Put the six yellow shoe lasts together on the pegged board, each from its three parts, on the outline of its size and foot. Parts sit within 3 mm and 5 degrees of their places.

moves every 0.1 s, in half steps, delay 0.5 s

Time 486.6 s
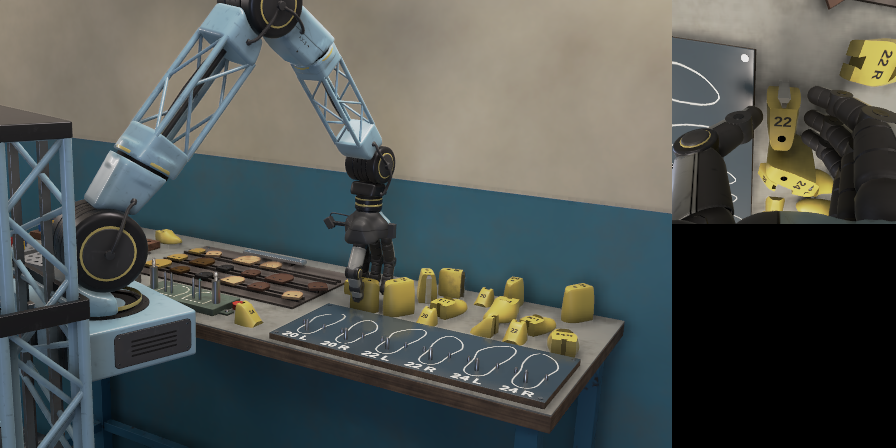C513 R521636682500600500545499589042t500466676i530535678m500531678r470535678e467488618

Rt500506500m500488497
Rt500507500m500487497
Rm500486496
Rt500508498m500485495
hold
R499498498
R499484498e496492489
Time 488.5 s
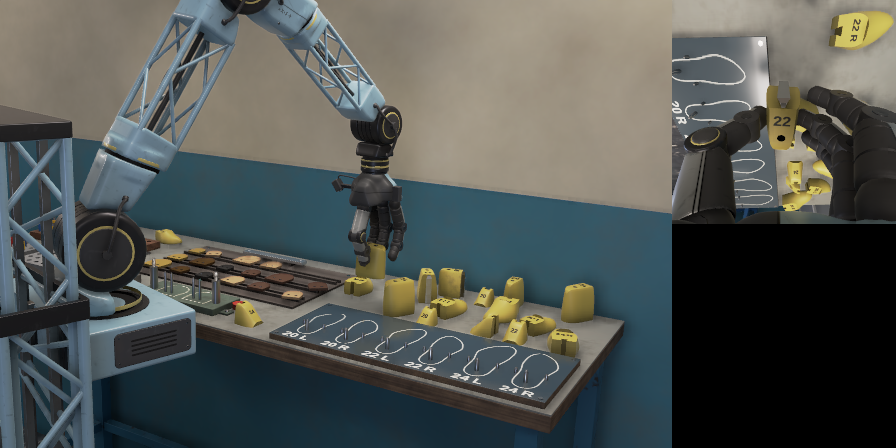C513 R526614670501600501567498575028t500471677i530535678m500523679r470535678e455478607

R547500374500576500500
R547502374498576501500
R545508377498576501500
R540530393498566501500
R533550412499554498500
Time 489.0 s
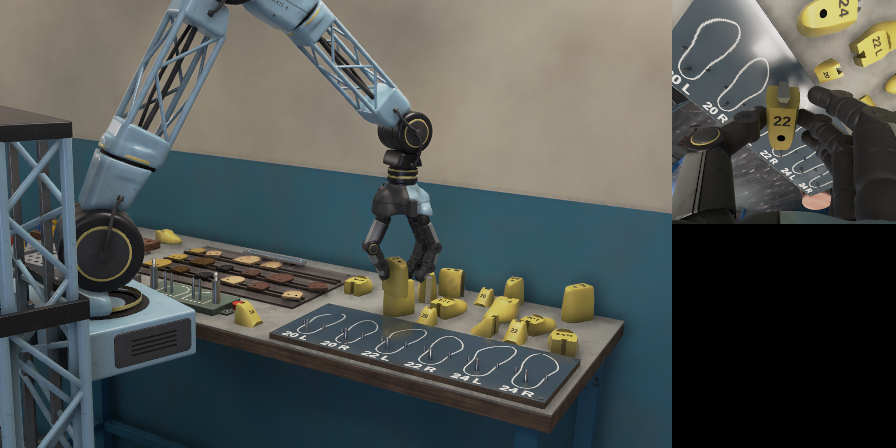C513 R537614642500600501597499522028t500471677i530535678m500523679r470535678e454476601

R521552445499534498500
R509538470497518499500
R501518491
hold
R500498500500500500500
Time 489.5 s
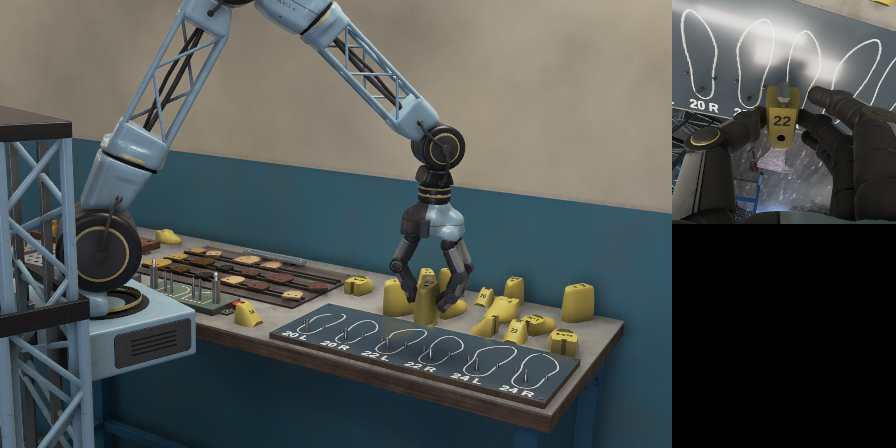C513 R549620610500600501590500456028t500471677i530535678m500523679r470535678e460478595

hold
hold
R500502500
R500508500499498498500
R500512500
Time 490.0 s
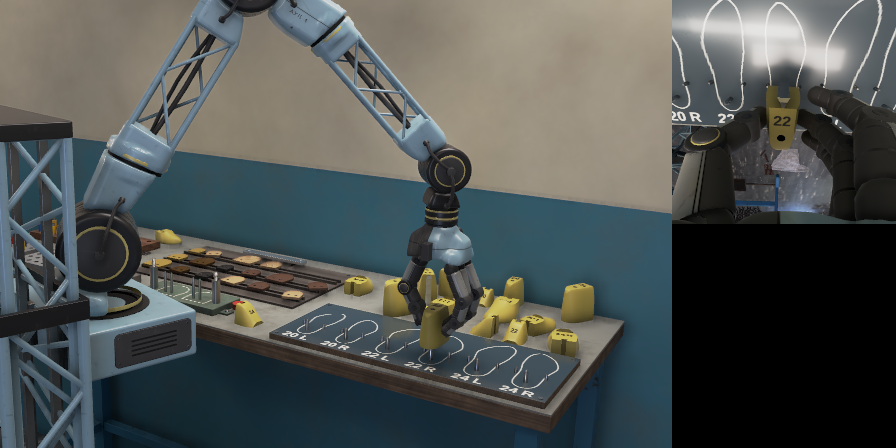C513 R550626606501600500586500449028t500471677i530535678m500523679r470535678e464480596

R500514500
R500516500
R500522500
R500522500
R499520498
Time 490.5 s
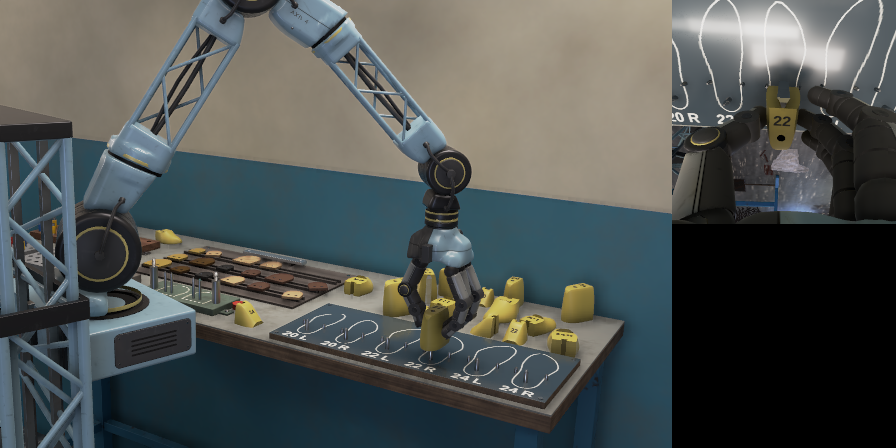C513 R550627606501600500586499449028t500471677i530535678m500523679r470535678e465481596

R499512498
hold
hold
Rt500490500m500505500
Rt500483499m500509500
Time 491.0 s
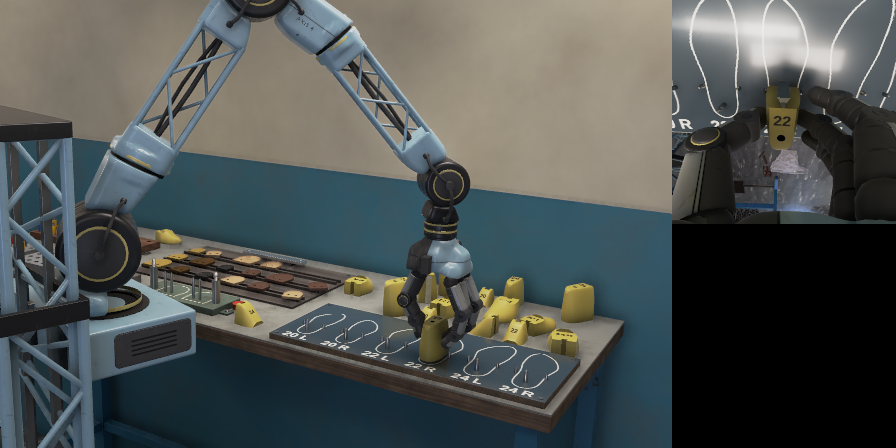C513 R551633606501600500586499449028t500471677i530535678m500523679r470535678e468483597

Rt500483499m500510500
Rt500492499m500506500
Rt500503500m500500499
R500500500t500508500m500497499
Rt500508500
Rt500506500
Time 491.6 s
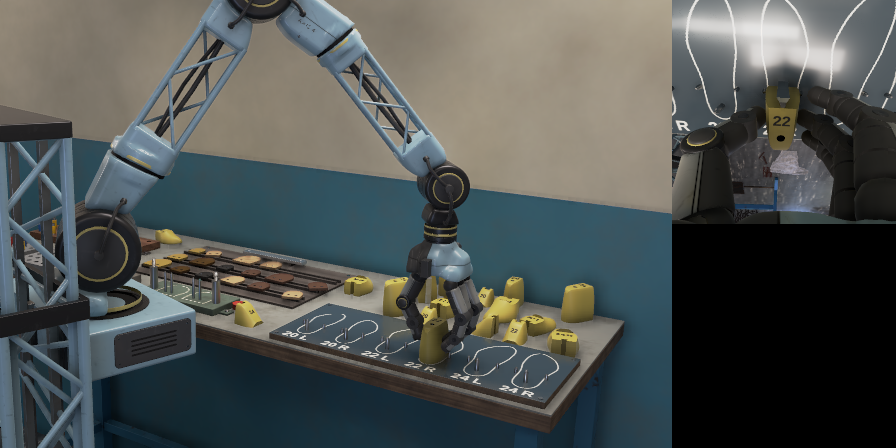C513 R550633606501600500586499449038t500464677i530535678m500526679r470535678e468483597

hold
hold
hold
R500482500t500498500i500499500m500506500r500499500
R501460502t500495500i500503500m500509500r500503500
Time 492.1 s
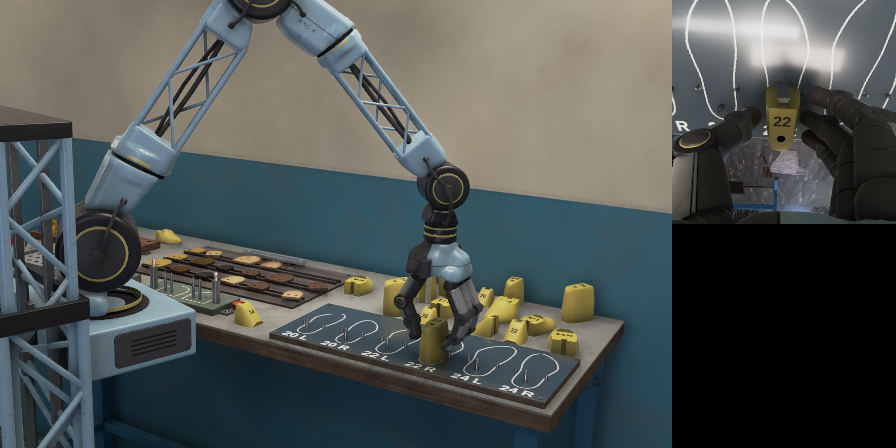C513 R550633606501600500586499449043t500462676i530535678m500529678r470535678e468483597

R498438507t500492500i500506500m500512500r500506500
R495432518e461478489
R487450546
R477476574
R469496608
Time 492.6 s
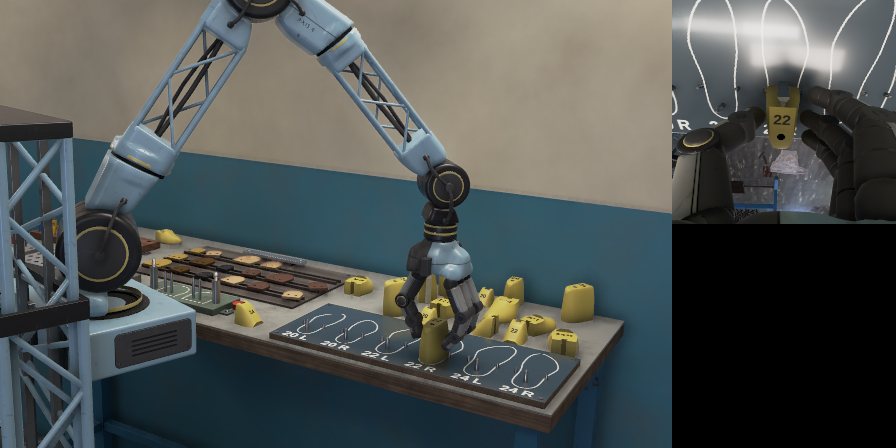C513 R551630606501600500586499449047t500463676i530536678m500533678r470535678e466482597

R464500626t500499500
R460500634
R458502635
R458502635
R461500636
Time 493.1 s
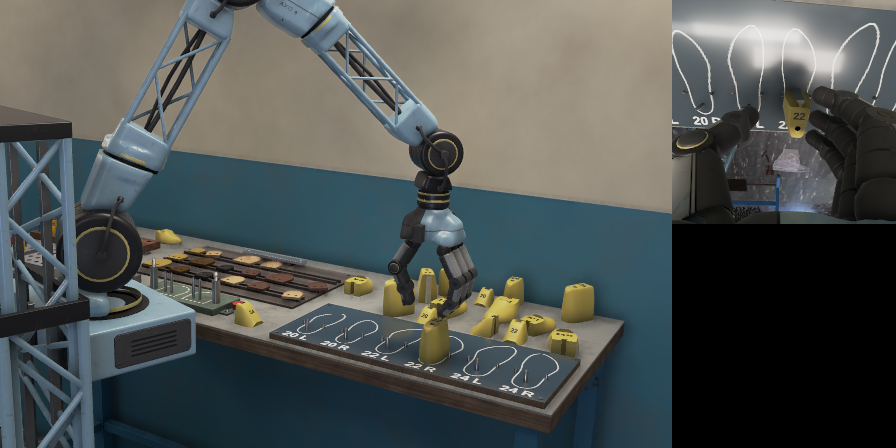C513 R546620620501600500586499449061t500457676i530541678m500541678r470541678e458478599

R461498636
R460500634
R460502634
R461502636
R459508637501502502500
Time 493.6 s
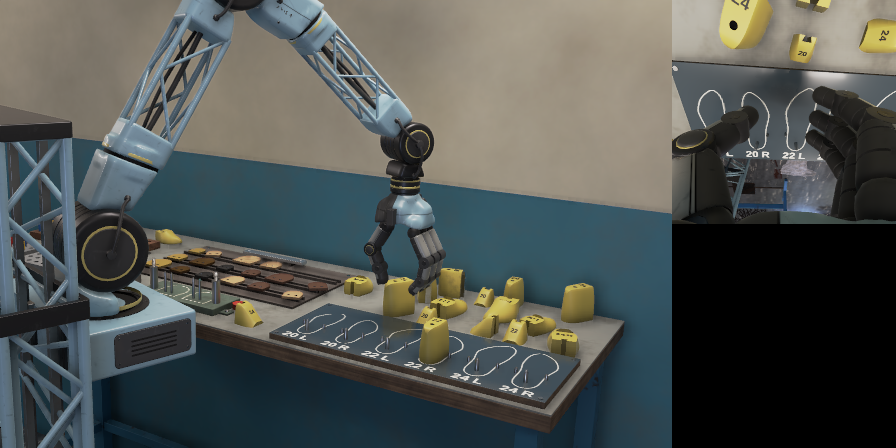C513 R536620655501600500586499449061t500457676i530541678m500541678r470541678e455479612

R460516632
R465540616
R472558592e517542560
R483556560e518534543
R492542530e513522523
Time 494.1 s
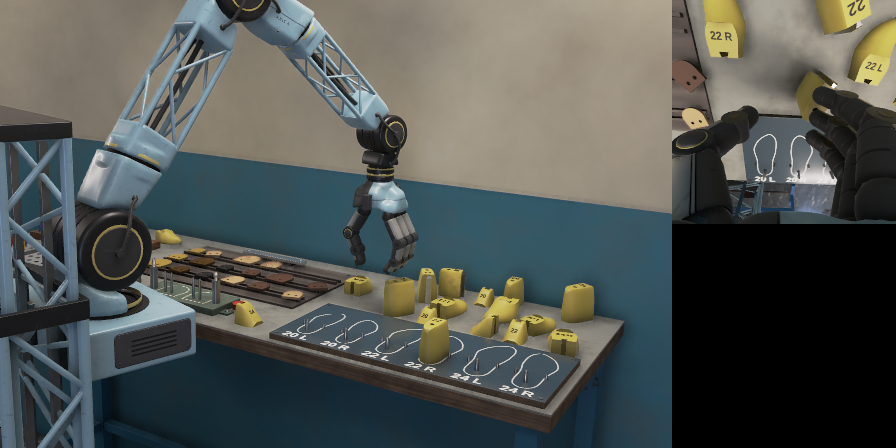C513 R525620689501600499586499448061t500457676i530541678m500541678r470541678e453485628

R499520509
hold
hold
hold
hold
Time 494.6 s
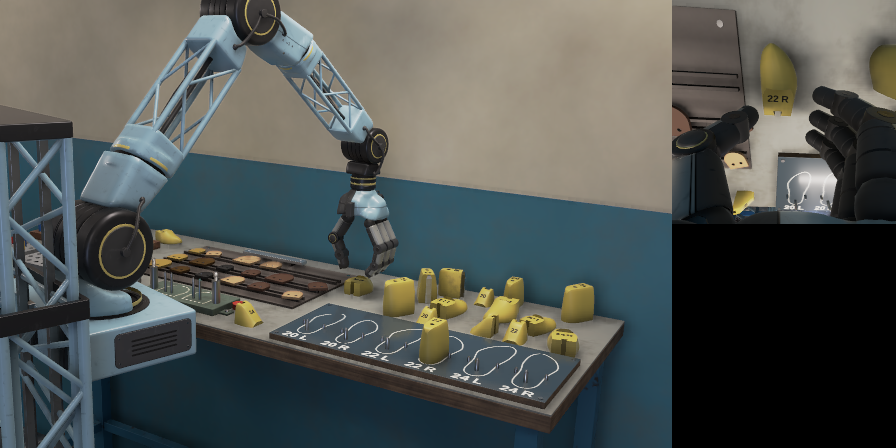C513 R519632710500600499585499448061t500457676i530541678m500541678r470541678e456494642

R500512500
R500524500499500498500
R500534500
R500534500
R499528498
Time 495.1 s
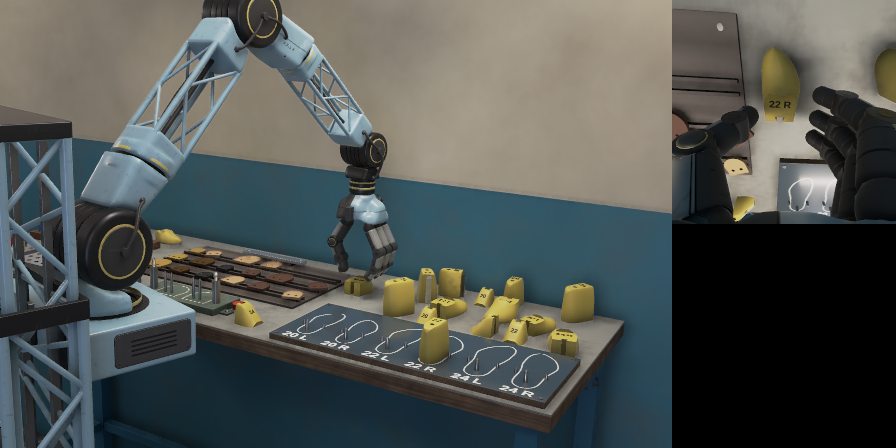C513 R519633711500600500585500448061t500457676i530541678m500541678r470541678e457494642

R500518500
hold
hold
hold
Rt500506500m500489500
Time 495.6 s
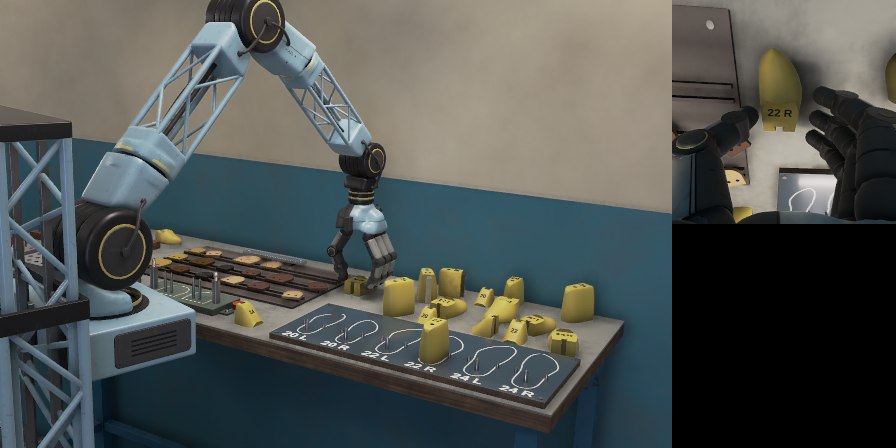C513 R519640711501600499585499448061t500457676i530541678m500541678r470541678e458497645

hold
Rm500489500
Rt500504500m500490500
Rt500502500m500493500
Rt500503499m500489499
Rt500505499m500488498
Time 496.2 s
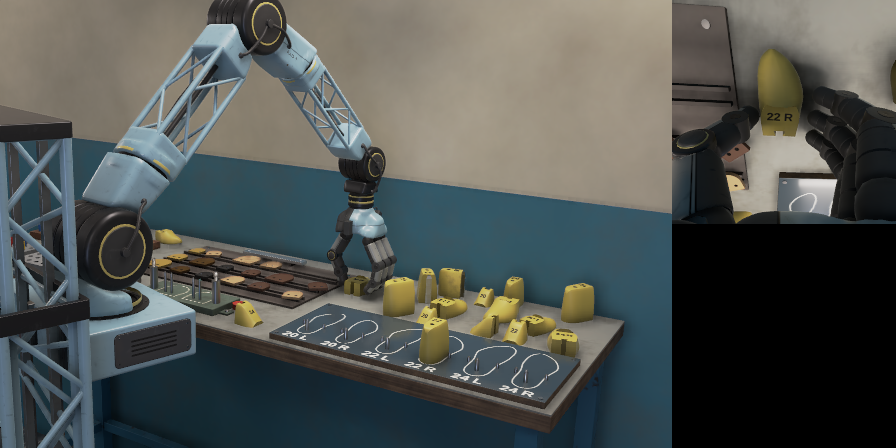C513 R519641711501600500585499448051t500460676i530541678m500534678r470541678e459498645

Rt500507498m500486497
Rt500510498m500485496
Rt500512497m500485495
Rt500515496
hold
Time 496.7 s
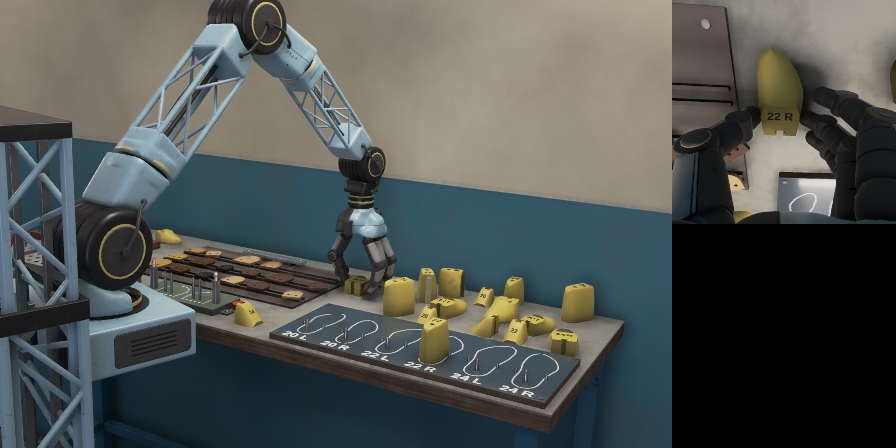C513 R519641711501600500585499448043t500461676i530541678m500527679r470541678e459498645

R502498499
R501482497
R504462492
R510430472
R521410447
R534410416
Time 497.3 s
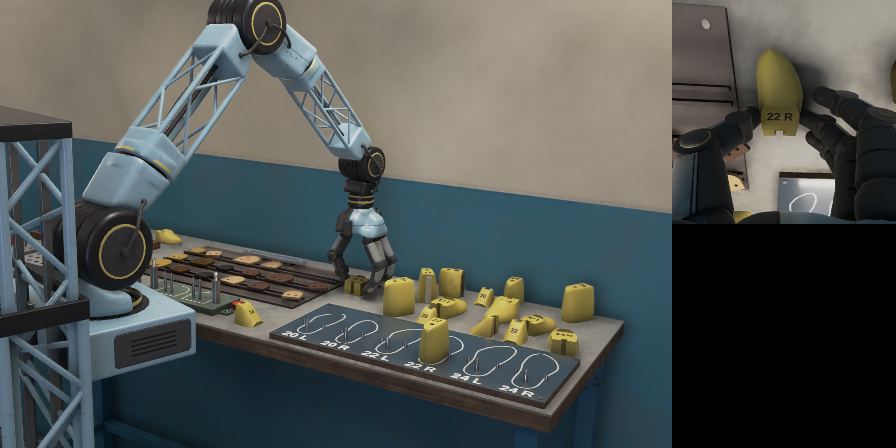C513 R519641711501600500586499448042t500462676i530541678m500527679r470541678e458498645

R544428392
R550458378500502500500
R552482373
R552498373
R553500374
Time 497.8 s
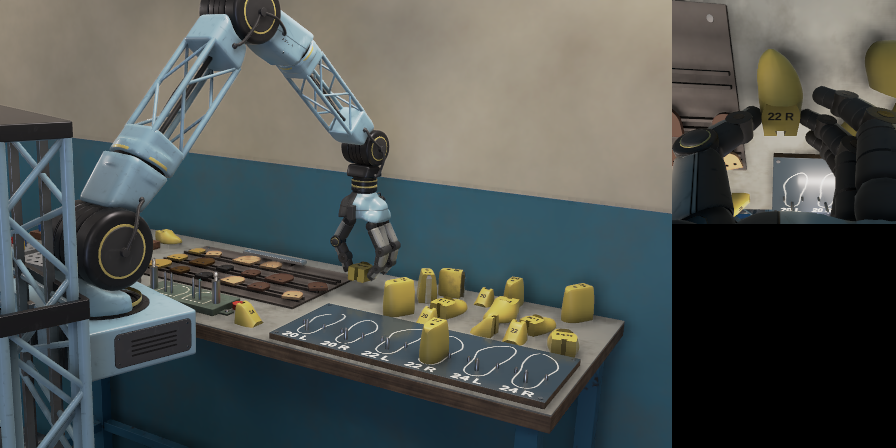C513 R522626703502600500586499448042t500463675i530541678m500528679r470541678e454489635

R550498373
R550498373498502501500
R552500373e520494450
R552500373e522496449
R550500373499502498500
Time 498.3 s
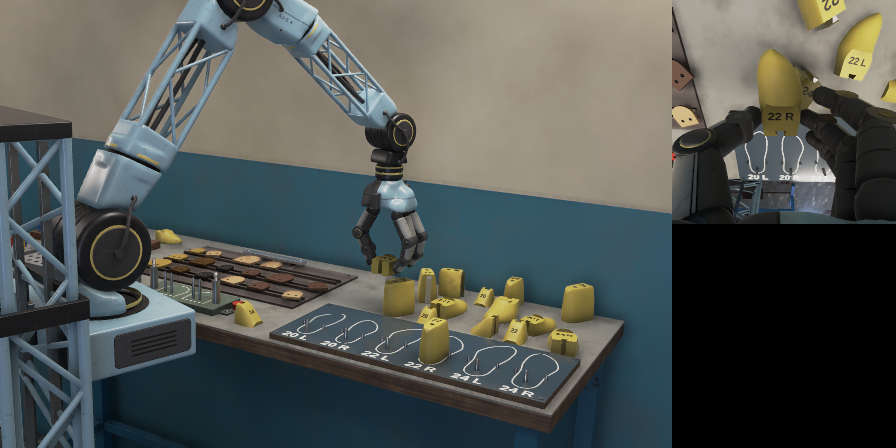C513 R535619672502600500585499448042t500463675i530541678m500528679r470541678e456482619

R550498378
R544498392
R537498411
R523500445
R510500472
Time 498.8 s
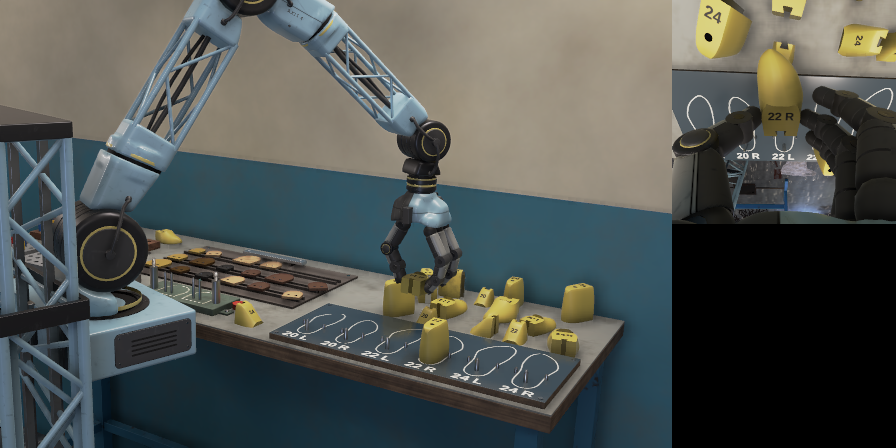C513 R548619639501600500585499447042t500463675i530541678m500528679r470541678e461481606

R503500491
hold
hold
hold
R498504501499502498500
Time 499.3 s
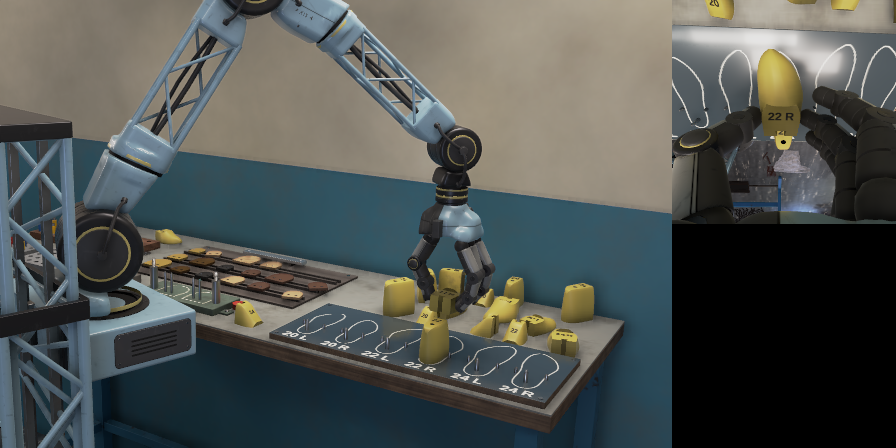C513 R557618617502600500584498446042t500463675i530541678m500528679r470541678e465481599

R496508501499502496500
R496512501
R498514501
R499518498502500499500
R499518498
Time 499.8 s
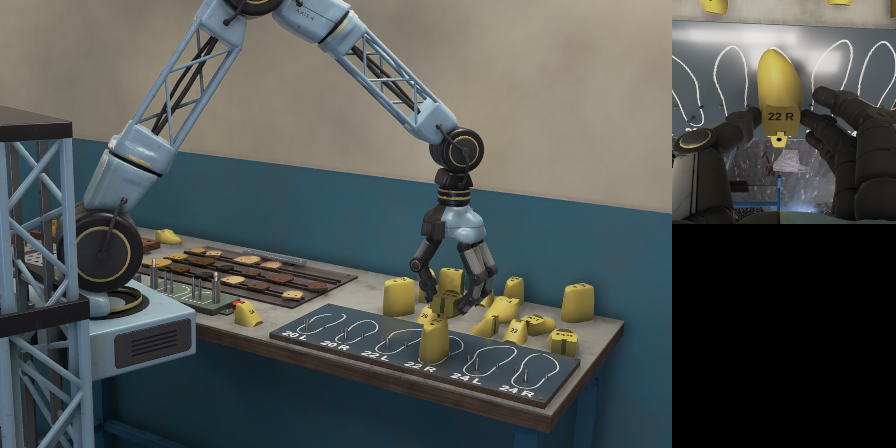C513 R558619616502600499584498446042t500463675i530541678m500528679r470541678e465481600

R497520499
R498526501
R500532500
R499532498
R499534498
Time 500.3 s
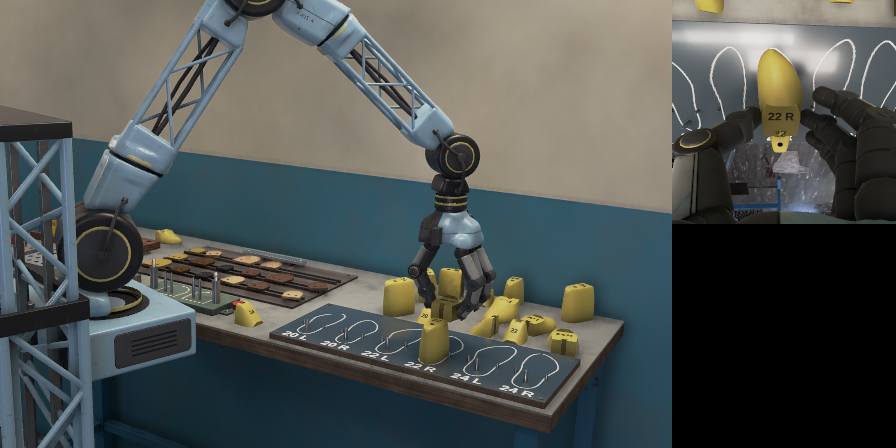C513 R557622616504600499584496445042t500463675i530541678m500528679r470541678e466482600

R498534501
R498532501
R500528500
R500522500
R501514502
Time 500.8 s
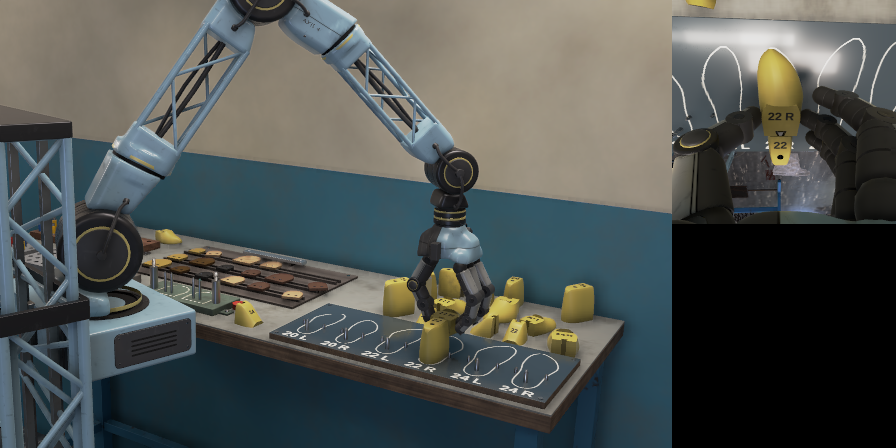C513 R557630616504600500584497445042t500463675i530541678m500528679r470541678e470485601

R501506502
hold
hold
Rt500496500m500511500
Rt500495500m500510500
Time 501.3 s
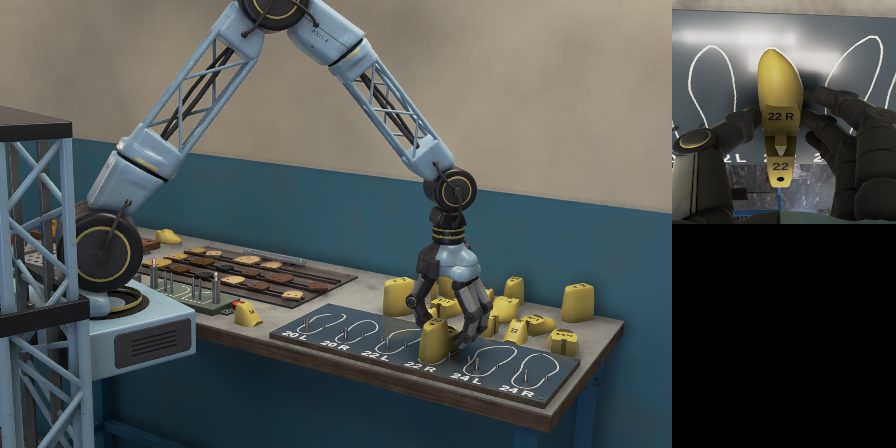C513 R557637616504600500584497445042t500463675i530541678m500528679r470541678e473487603

Rt500493500m500511500
Rt500496500
Rt500499500m500501499
Rm500498499
hold
Rt500500501
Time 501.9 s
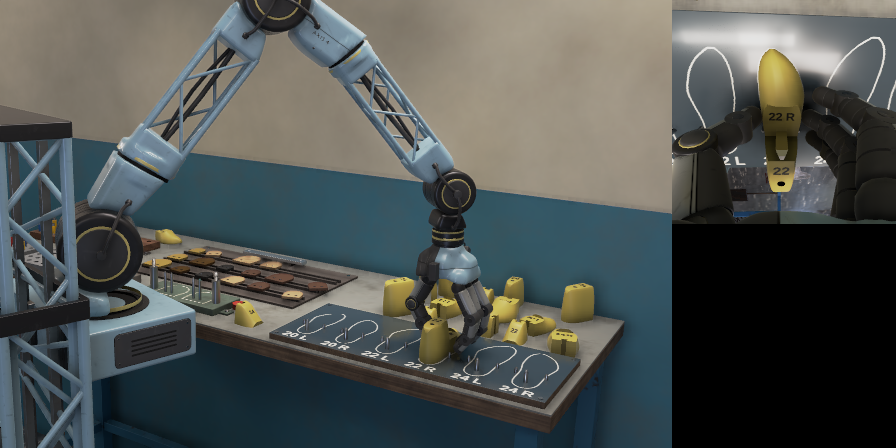C513 R557638617504600500584496445052t500460675i530541678m500536679r470541678e474488603

Rm500499500
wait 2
R500482500t500497500i500503500m500507500r500503500
R500460500t500493500i500506500m500510500r500506500
R502434506
R503422518502498499500
R509438548503496497500
R513466576507494496500
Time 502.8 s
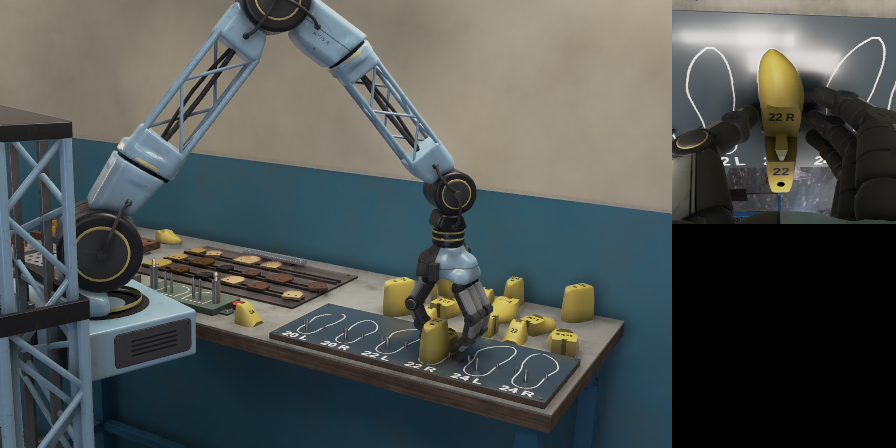C513 R557637616504600500584497445058t500457676i530541678m500538678r470541678e473487602

R519490609510492497500
R524498629511490496500
R525500639513490494500e524522528
R525502641515490493500
R526500636515490493500
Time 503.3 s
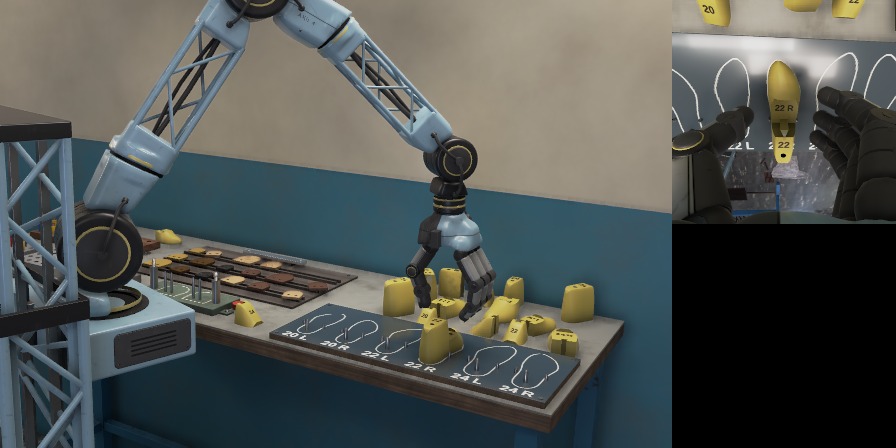C513 R559622625506600502585496447072t500451676i530547678m500546678r470547678e466483602

R526502636515490493500
R525500639515490493500
R527500638517490493500
R527500638517490495500
R526502636515490495500
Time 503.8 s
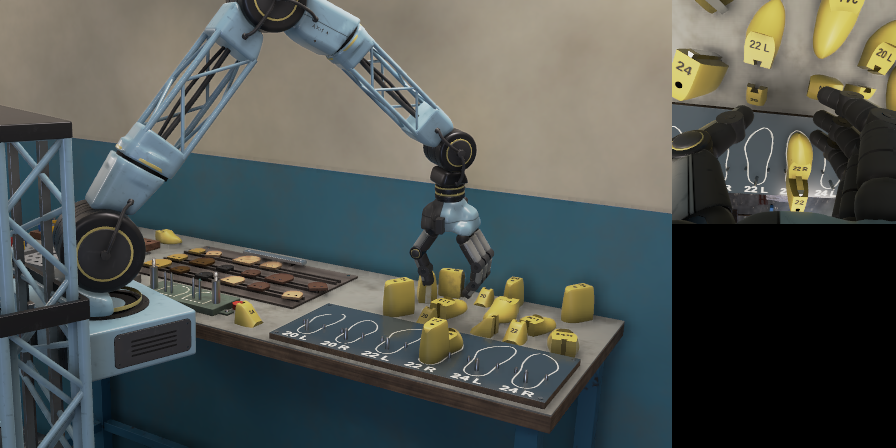C513 R565622660509599513589498455072t500451676i530547678m500546678r470547678e472489611

R525502620513490496500
R518502599511492495500
R513508561509496495500
R508514531
R503512510504500499500
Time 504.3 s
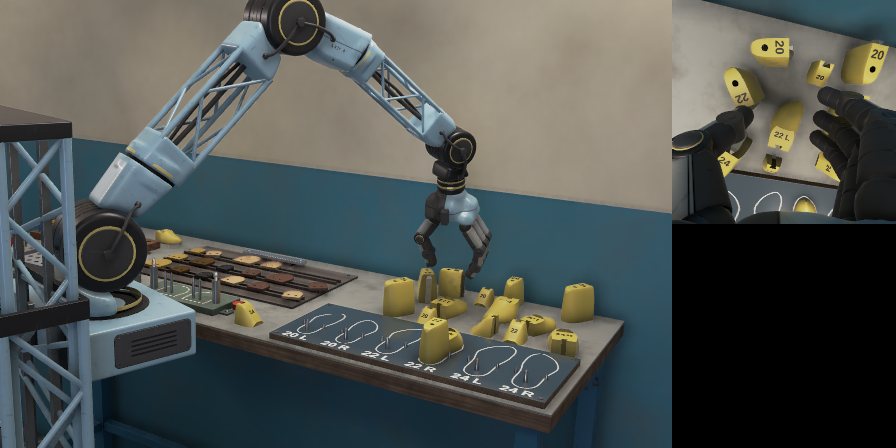C513 R571622695511596526593499463072t500451676i530547678m500546678r470547678e479499622

hold
R499498498
hold
R500504500
R499516498
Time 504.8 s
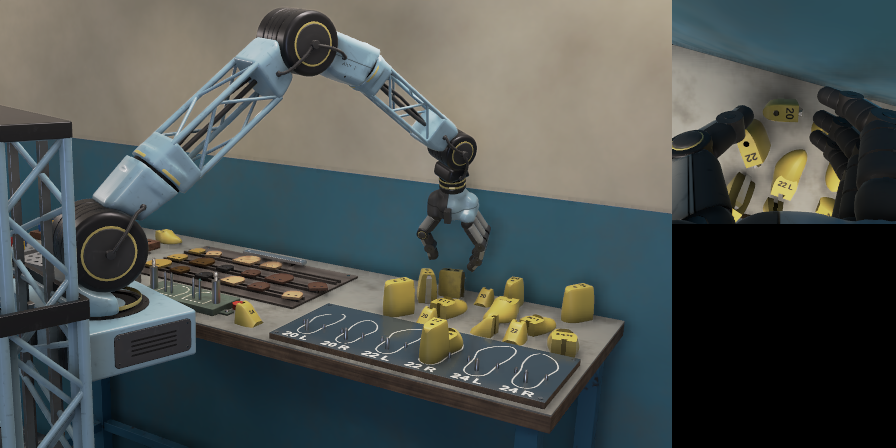C513 R574624711512594532594499467072t500451676i530547678m500546678r470547678e483505628

R499532498501500502500
R501544497
R500546500
R497536499
R500524500
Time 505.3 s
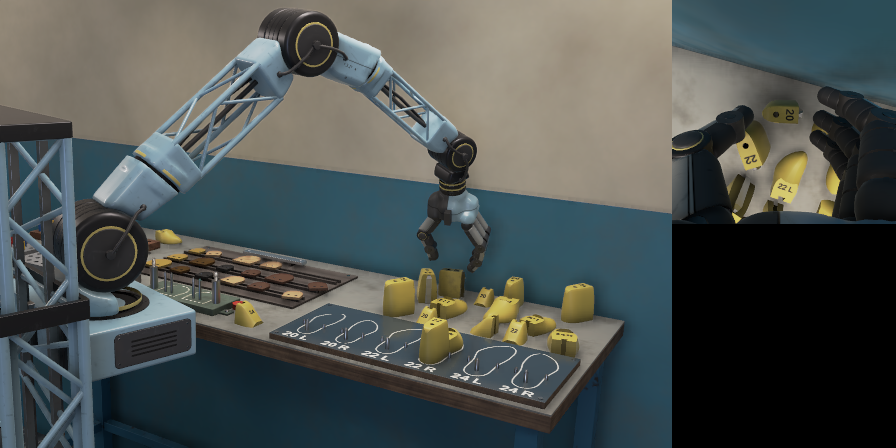C513 R574625710512594532594499467072t500451676i530547678m500546678r470547678e484505627

hold
hold
hold
R499500498
hold
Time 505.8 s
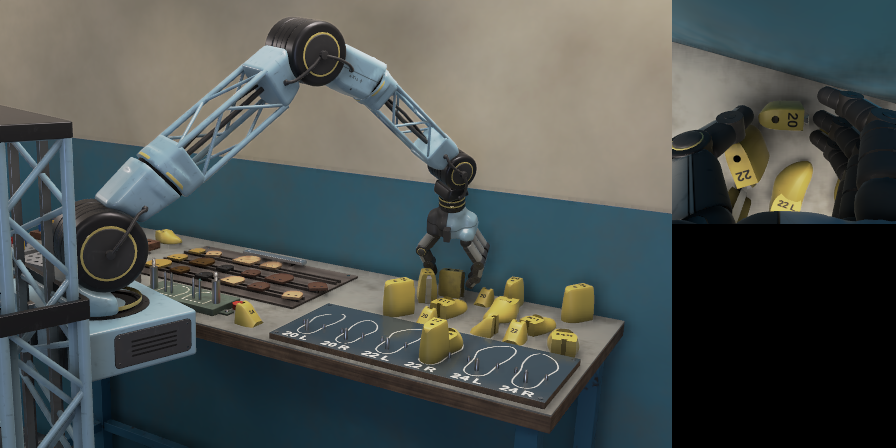C513 R574634710512594532594500467072t500451676i530547678m500546678r470547678e487509629

hold
Rt500508500m500488500
hold
hold
Rt500504500m500494500
Rt500506499m500492499
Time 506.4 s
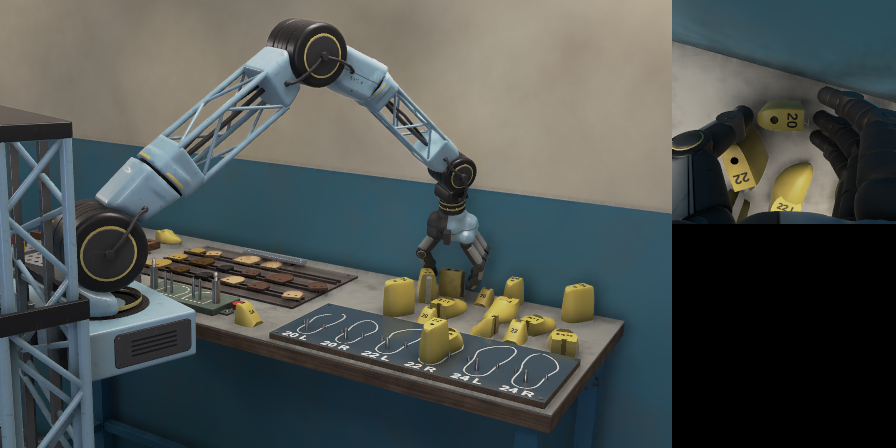C513 R574635710512594533594500467072t500451676i530547678m500546678r470547678e487510629

Rt500509498m500489498
Rt500511498m500487498
Rt500513498m500485497
Rt500515497m500484496
Rt500516497
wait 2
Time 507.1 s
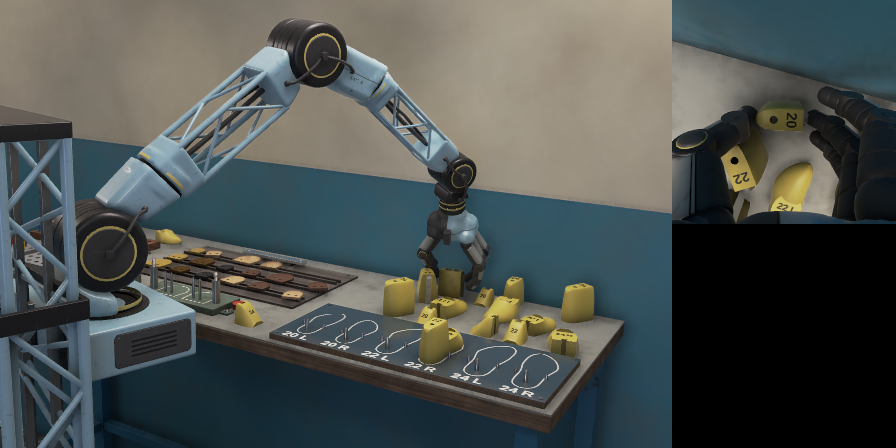C513 R574635710512594532594500467057t500457676i530547678m500537679r470547678e487510629

R500482500
R500458500
R497426499
R494408495500498500500
R477410480500488500500
R456426461500478500500
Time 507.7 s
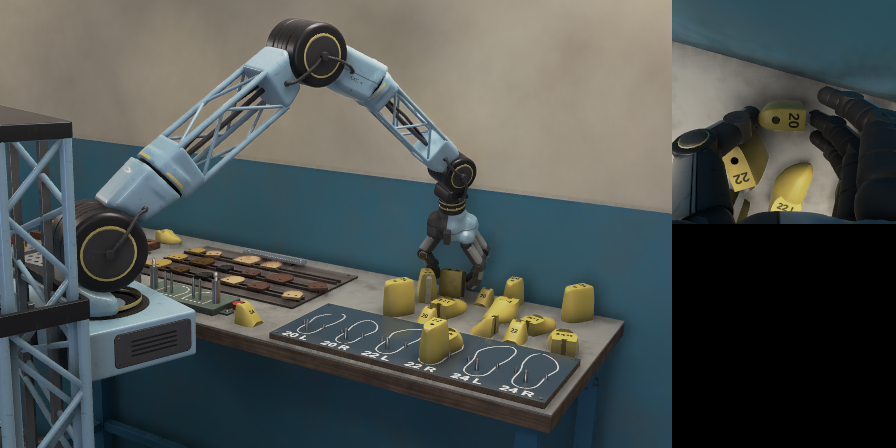C513 R574634710512594532594500467056t500460676i530547678m500539679r470547678e487509628

R428456437500466500500
R408480420498456501500
R396496409498450501500
R391498406499448503500
R389500405499446503500e466456418
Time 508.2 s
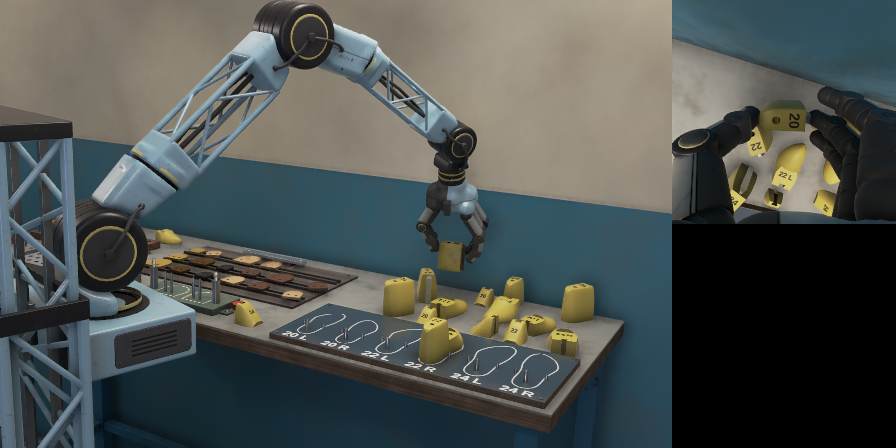C513 R570615706510594533596499474056t500460676i530547678m500539679r470547678e479499622

R390500404499446503500
R390500404499446503500
R389498407499446503500
R389498407499446503500
R391500406499446503500
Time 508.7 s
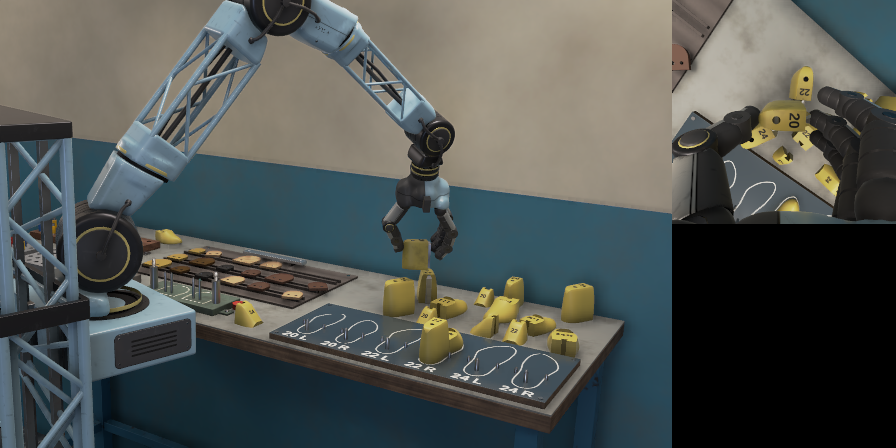C513 R544612684496594534599498516056t500460676i530547678m500539679r470547678e469485602

R391504406499448503500
R392512410497448503500
R403532419497454503500
R423550434499462503500
R451552457499476503500
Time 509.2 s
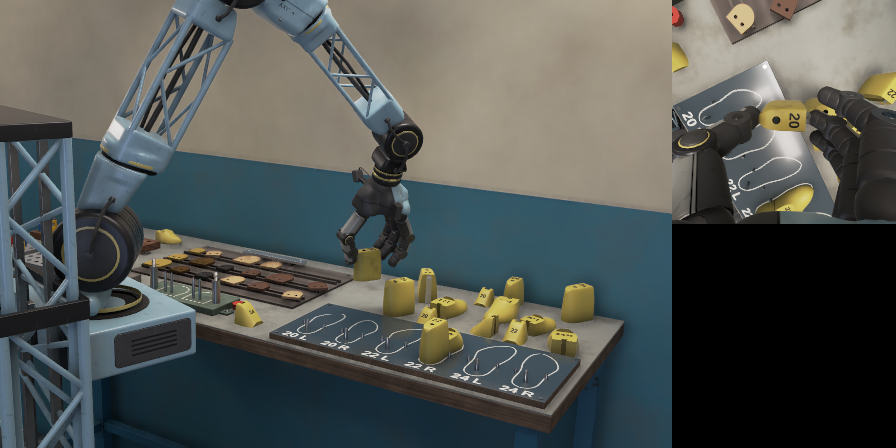C513 R516612660482594528581498559056t500460676i530547678m500539679r470547678e455475587

R472540477499486503500
R489520493
R497506497
hold
hold
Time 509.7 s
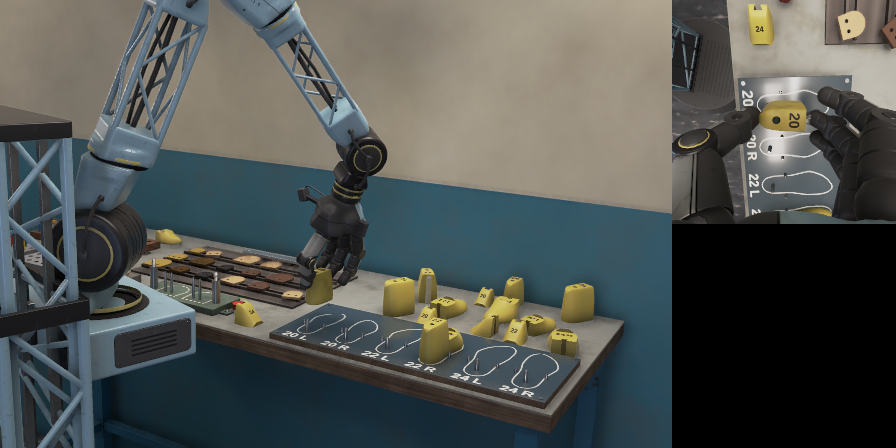C513 R495620642474594520557499582056t500460676i530547678m500539679r470547678e447471583

R500506500
R499510498
R499514498500498500500
R499514498
R498520501
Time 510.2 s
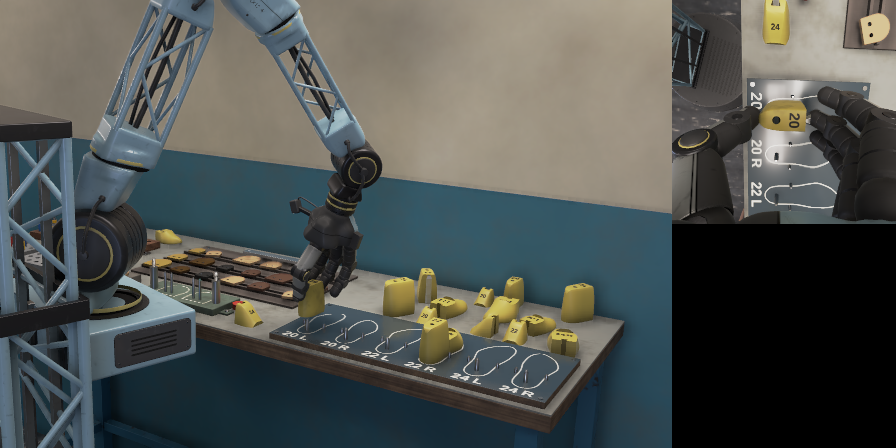C513 R492624641472594518554500584056t500460676i530547678m500539679r470547678e450472583

R498522501
R500524500
R500520500
R500512500
hold
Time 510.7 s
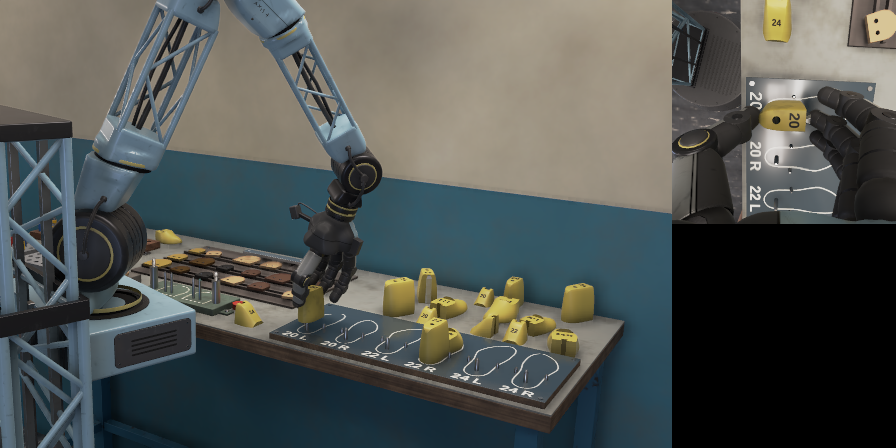C513 R492628640472594518553500585056t500460676i530547678m500539679r470547678e453474583

hold
Rt500493500m500503500
Rt500488500m500504500
Rt500483499m500506500
Rt500491499m500504500
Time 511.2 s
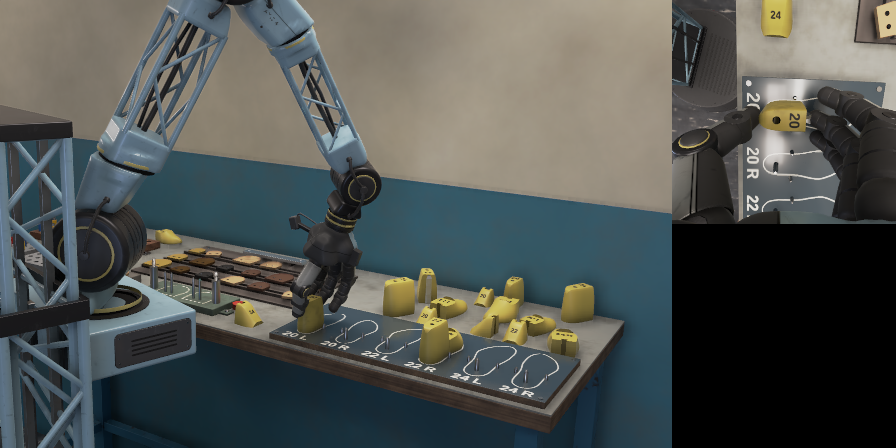C513 R492632640472594518553500585056t500460676i530547678m500539679r470547678e457475583

Rt500501500m500501500
Rt500506501m500498500
hold
hold
hold
Rt500501500
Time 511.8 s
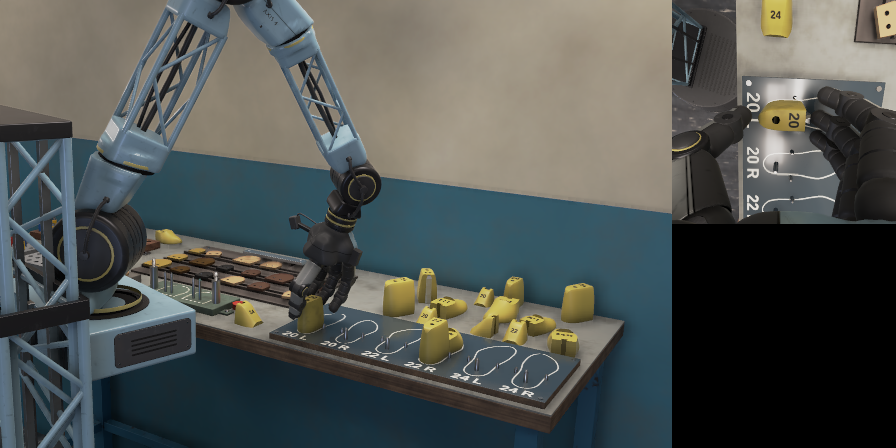C513 R492632640472594518553500585074t500447675i530547678m500545679r470547678e457475584

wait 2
R500482500t500503499i500497500r500497500
R500464500t500502499i500499500m500498499r500499500
R505450503499498498500t500508499i500496500m500495499r500496500
R512452511499492496500t500501500i500498500m500500499r500498500
R534470527496476495500t500503500i500498500m500499500r500498500
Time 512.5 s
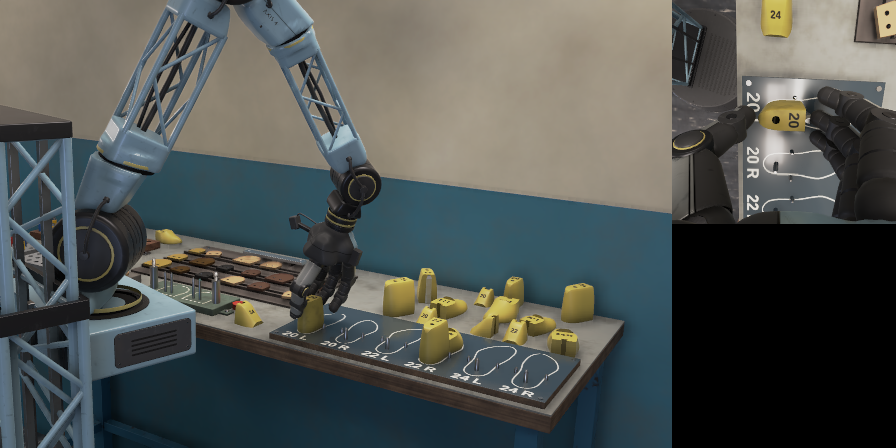C513 R492632640472594518553500585067t500453676i530547678m500543679r470547678e457475584

R554490546495462491500t500498500i500498500m500502500r500498500
R580502563493446485500
R592500574494436481500r500499500e575538537
R597498581495432478500e573542538
R598502580500432479500e565542540
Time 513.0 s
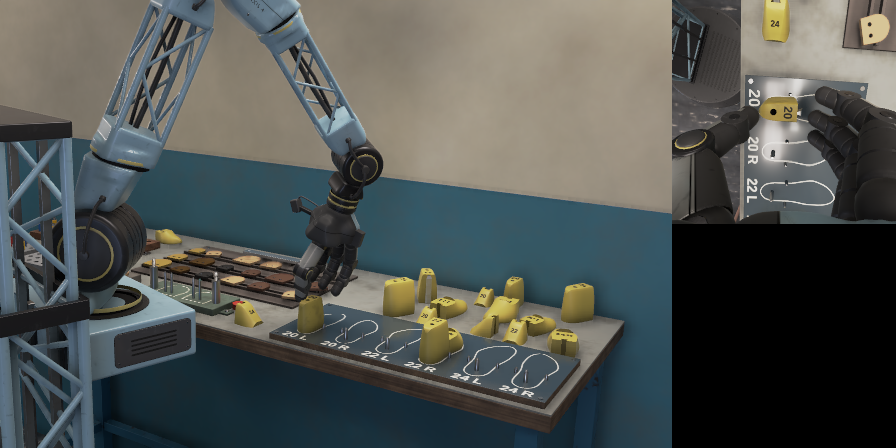C513 R495622643473595515547499589060t500457675i530544678m500541678r470544678e450473584

R598500578502430479500e556540539
R595500577505432477500
R586500567506440479500
R569502554507450483500
R544504534505468490500
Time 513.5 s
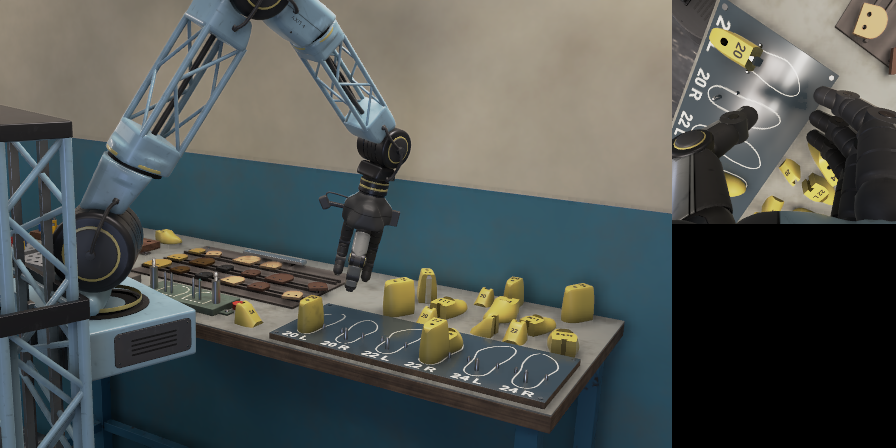C513 R518622661484599499494500600062t500456675i530542678m500542678r470542678e468482594

R524508518505484494500
hold
R501502502501498497500
hold
R500500500
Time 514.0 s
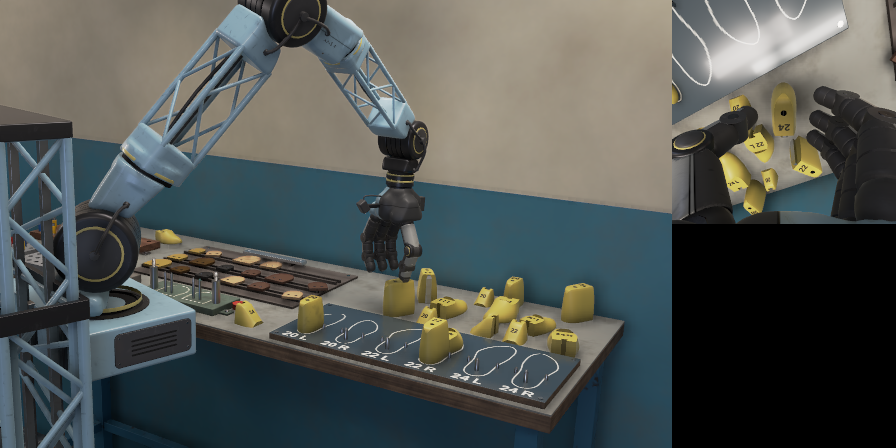C513 R538622676498600499449500586062t500456675i530542678m500542678r470542678e479491600

R500502500t500501500i500499500m500499500r500498500
R499518498t500504500i500495500m500496500r500495500
R499536498t500506500i500497500m500497500r500497500
R499550498t500500501i500499500m500499500r500499500
R500552500t500502500i500498500m500498500r500498500
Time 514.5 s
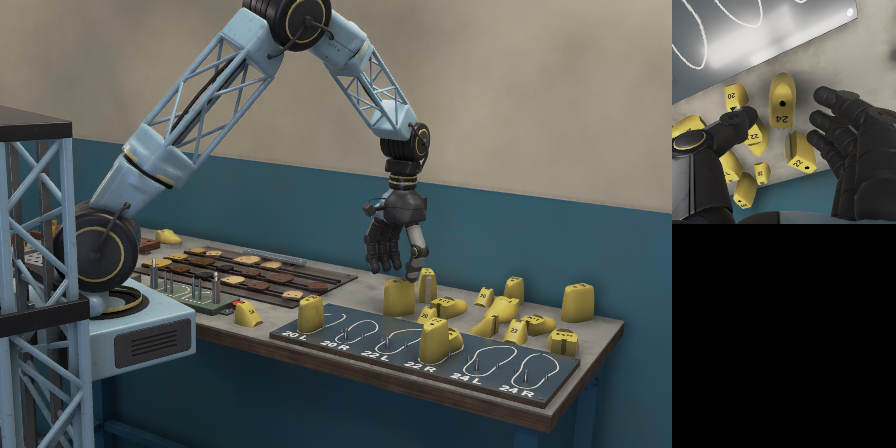C513 R539623677500600500446500584062t500456675i530542678m500542678r470542678e480491600

R500542500t500508498i500495499m500495499r500495499
R500528500t500501500i500499500m500499500r500499500
Rt500503500i500498500m500499500r500498500
R500502500t500497501i500501501m500501501r500501501
hold
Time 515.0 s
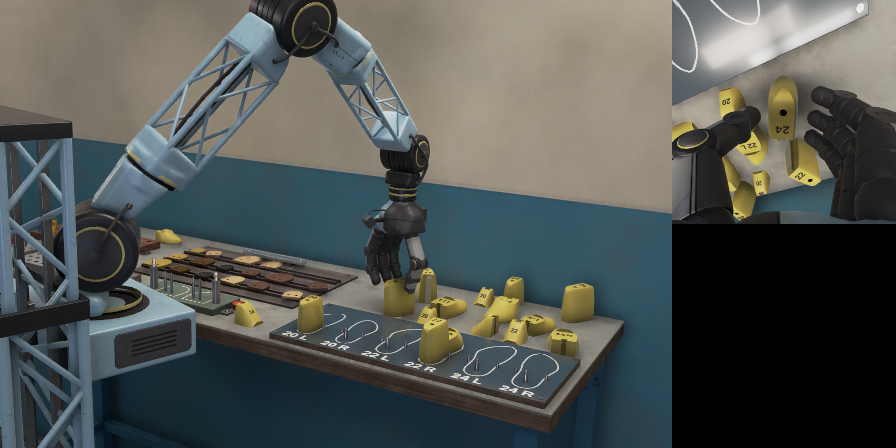C513 R539632677500600500446500584057t500459676i530539678m500539678r470539678e483495602

Rr500501500
Rt500510500m500489500
hold
Rt500509500m500489500
hold
Rt500504500
